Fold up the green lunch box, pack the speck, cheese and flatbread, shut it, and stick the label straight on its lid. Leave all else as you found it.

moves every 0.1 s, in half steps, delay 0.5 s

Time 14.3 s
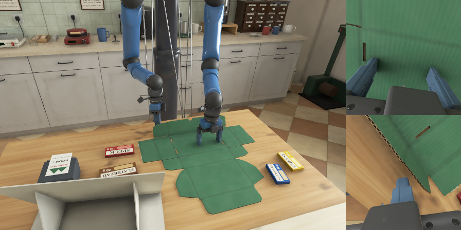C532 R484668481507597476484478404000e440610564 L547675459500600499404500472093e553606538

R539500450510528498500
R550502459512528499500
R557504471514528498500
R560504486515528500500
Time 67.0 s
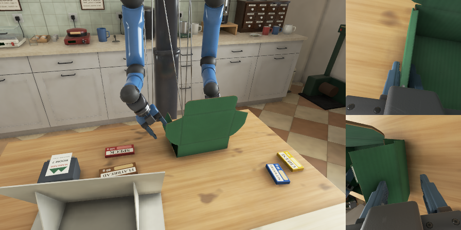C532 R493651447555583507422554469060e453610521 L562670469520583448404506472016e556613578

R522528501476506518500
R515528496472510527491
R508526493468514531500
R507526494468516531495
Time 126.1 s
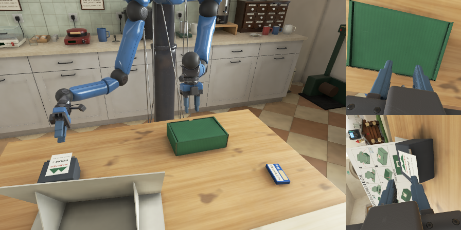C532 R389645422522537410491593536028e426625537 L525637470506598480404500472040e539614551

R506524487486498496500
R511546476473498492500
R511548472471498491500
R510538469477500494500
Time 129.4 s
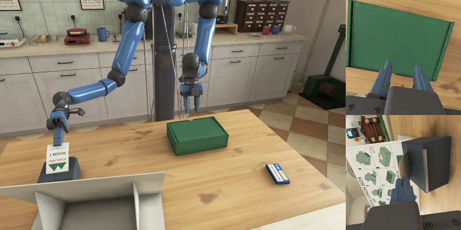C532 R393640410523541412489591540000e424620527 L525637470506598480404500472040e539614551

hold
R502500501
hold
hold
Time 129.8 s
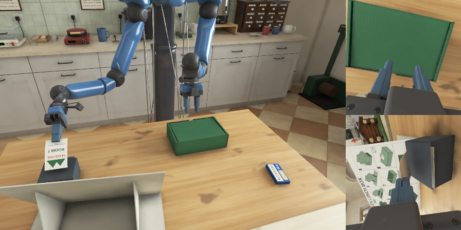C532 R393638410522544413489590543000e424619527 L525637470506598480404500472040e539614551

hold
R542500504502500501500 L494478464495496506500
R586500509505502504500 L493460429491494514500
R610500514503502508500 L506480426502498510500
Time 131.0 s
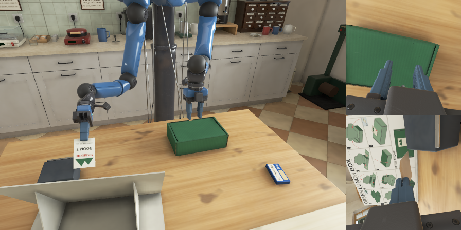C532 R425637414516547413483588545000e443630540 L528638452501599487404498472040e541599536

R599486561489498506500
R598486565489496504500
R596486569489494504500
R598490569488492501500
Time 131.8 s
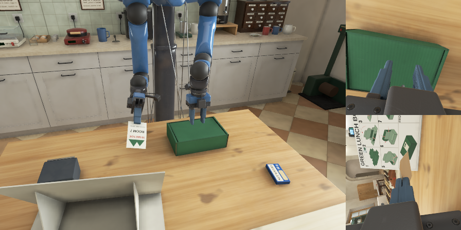C532 R471631438508537407474590534000e452635569 L530640452502599490404500473040e541598535

R598534565506492487500
R598534559508494484500
R595528548507496479500
R573528532504498482500
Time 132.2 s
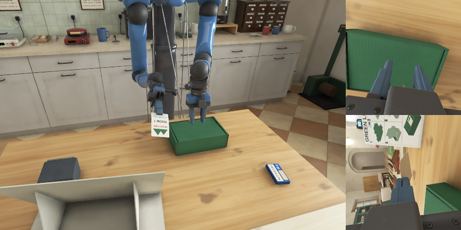C532 R493630454515531406474593526000e448634577 L530640452502599490404500473040e541598535

R547530517503500488500
R523520508
R505508503501500498500
R500500500
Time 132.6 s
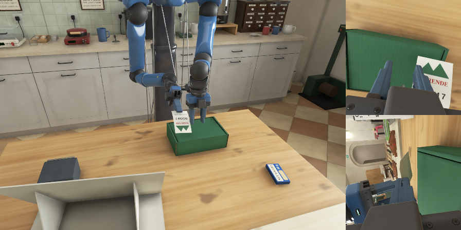C532 R516637467523531408484595528000e446634575 L530640452502599490404500473040e541598535

hold
hold
hold
R498516499498500499500 L499524497506500501500
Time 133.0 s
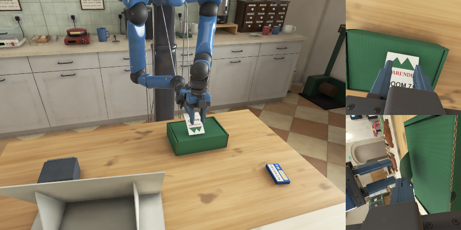C532 R525642470526531408491595530000e447635573 L530640452502599490404500473040e541598535

R496532500496500498500 L497546497512500503500
R494536504495500497500 L497554497512500503500
R494534508490500498500 L499550497512500503500
R495534511486500496500 L500538500
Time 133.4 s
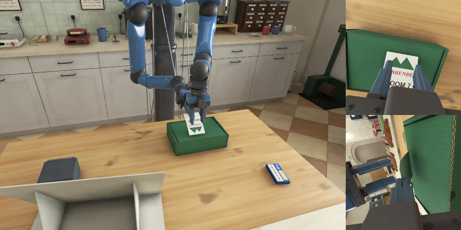C532 R525642470526531408491595530000e447635573 L530640452502599490404500473040e541598535

R498530510486500496500 L499524502
R498518508492498498500 L499518502
R500506504496498498500 L500516500
hold
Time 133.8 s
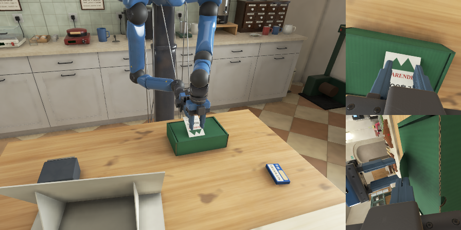C532 R524648471526527407493596526000e445634575 L529650451501600498404500473040e541591531

L500508500
R501494498
R501490498502500501515
R501492498
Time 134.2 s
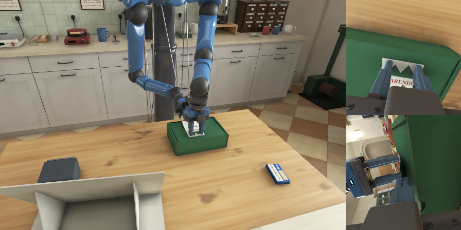C532 R523653473527519406494598518000e443634576 L529656451500600500404500473040e541590530

hold
hold
R500500500
hold
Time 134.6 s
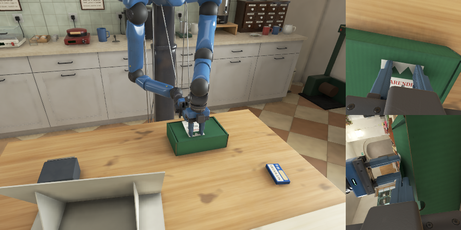C532 R523652472527519406495598518000e443634575 L529656451500600499404500473040e541590530

R499500502
R494498517
R489494534
R485492542
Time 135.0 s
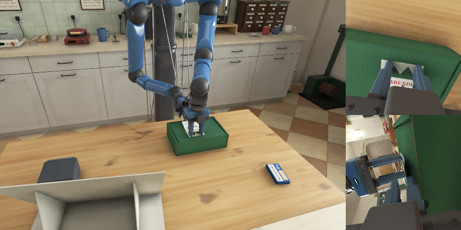C532 R523652472527519406495598519015e443634575 L529656451500600499404500473040e541590530

R486494540
R494496523
hold
hold
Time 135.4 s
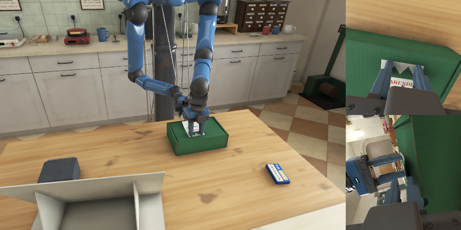C532 R522651476527519406494598519015e440634577 L529656451500600499404500473040e541590530

hold
hold
hold
R499502497
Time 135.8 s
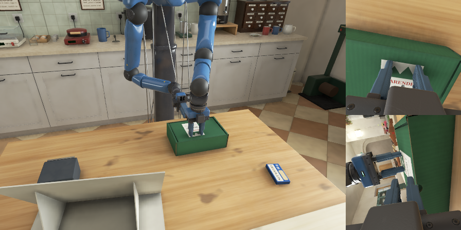C532 R520650483527519406495598519015e436633579 L529656451500600499404500473040e541590530

hold
R501502498
R501502498
hold
R501502503
R500510529500490500500 L502510501
R499514555498478504540 L504514502
R504500559493472506540
R508486550489472506540
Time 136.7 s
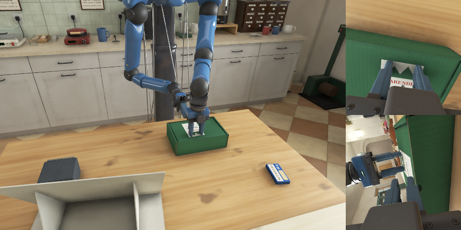C532 R520650482527519406495598519015e436633579 L529656451500600499404500473040e541590530

R507488528491484505540 L503502503
R504496506497494503529 L500490509
L492486532
L482490558
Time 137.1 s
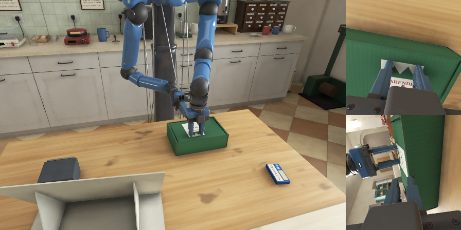C532 R520652491537519409491598516015e430631581 L529656451500600499404500473040e541590530

L484504554
L490518531
L497522512
L499514502
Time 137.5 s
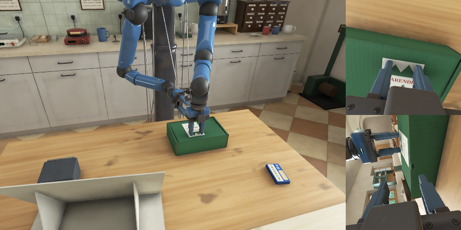C532 R522650495546516413486599510056e424629583 L529654454500600499404500473040e541596533

L500502500
L498488504
L492484527
L484488554
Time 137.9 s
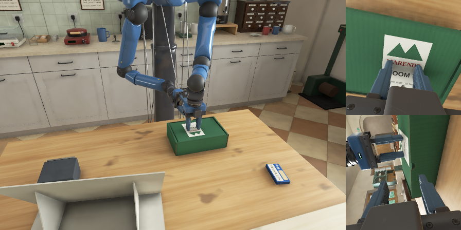C532 R522650496546515413487599510056e424629583 L527656462500600499404500473040e541604540

L485506552
L491520529
L498520510
L499514502
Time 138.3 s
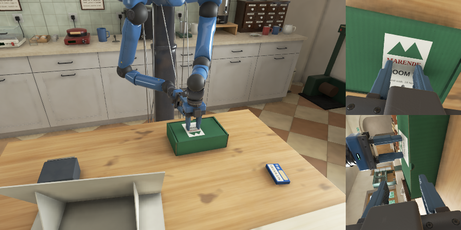C532 R522650495546516413487599510056e424629583 L526654464500600499404500473040e541606542

hold
hold
L500490500
L500462500500500500500
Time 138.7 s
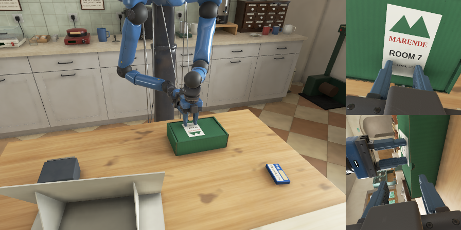C532 R522650496546515413487599510056e424629583 L524657472500600499404500473040e540612548

L499420502481500493500
L497396505463500490500
L498424510471500491500
L500470504
L501496498498500499500
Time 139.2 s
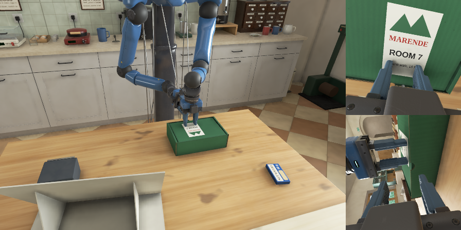C532 R522650496546515413486599510056e424629583 L524655472500600499404500473040e540612548

hold
R496500498500502500509 L501500498500500500526
R465498495497510507500 L500492496497500501500
R423498486492518516537 L500482487493500501540
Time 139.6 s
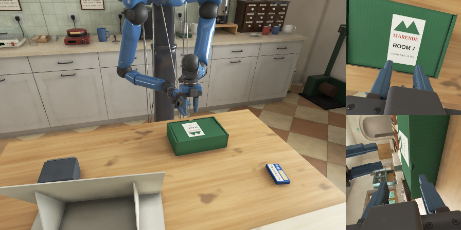C532 R522649496546515413487599510056e424629583 L523638473506598480404500473040e539616554

R390498485491524524500 L500476480489500499540
R374496486490530531500 L500474476487500499540
R378494492493530530500 L500474476489500499540
R395492498495526526500 L500476480491500500540
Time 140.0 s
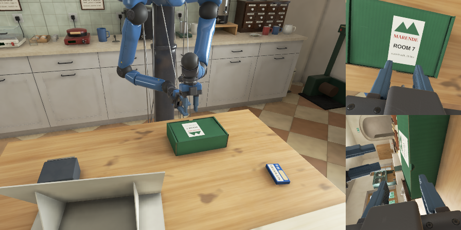C532 R521650495545515412487599510056e424629583 L524638472506598480404500473040e539616554

R436492501497516516500 L501484487493500501540
R478496501499508506500 L502494496497500501528
hold
hold
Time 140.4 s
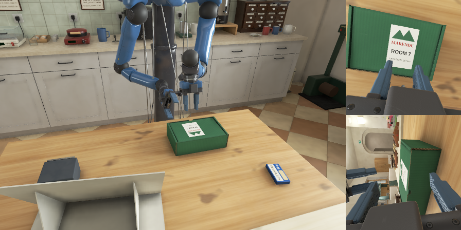C532 R496649493523517404468594509093e416623593 L524632468505596472404498473045e538614552

R500500500
hold
hold
hold
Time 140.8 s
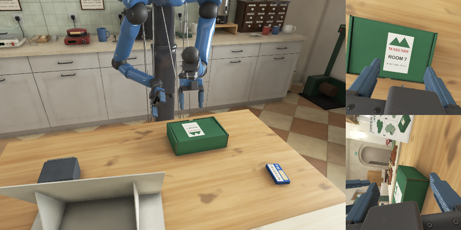C532 R484648493512517402460591511093e414622596 L524630465505595469404496473094e538614551

hold
hold
L499500502
hold
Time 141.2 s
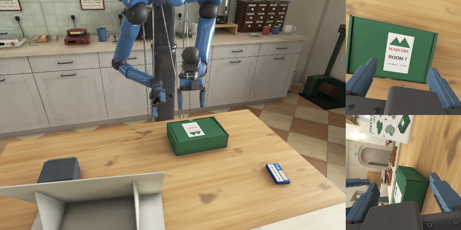C532 R484648493512517402460591511093e414622596 L524630465505595469404496473094e538614551

R499498502
hold
hold
hold
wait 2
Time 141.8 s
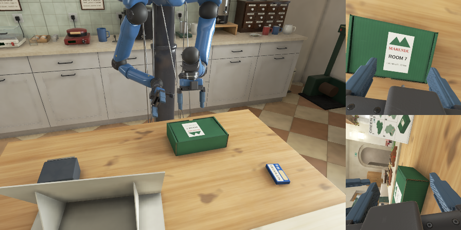C532 R484648493512517402460591511093e414622596 L524630466505595469404496473094e538614551

hold
hold
hold
hold
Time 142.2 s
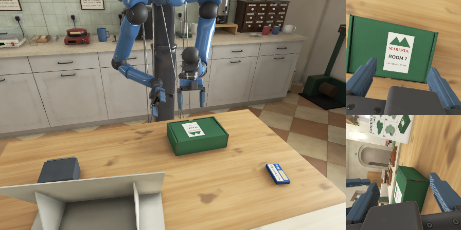C532 R484648493512517402460591511093e414621596 L524630466505595469404496473094e538614551

hold
hold
hold
hold
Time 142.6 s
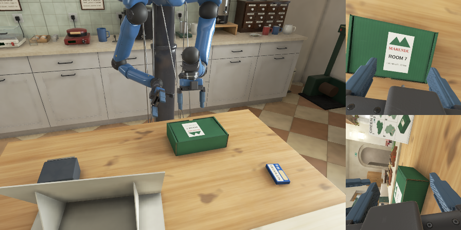C532 R484648493512517402460591511093e414621596 L524630466505595469404496473094e538614551

done
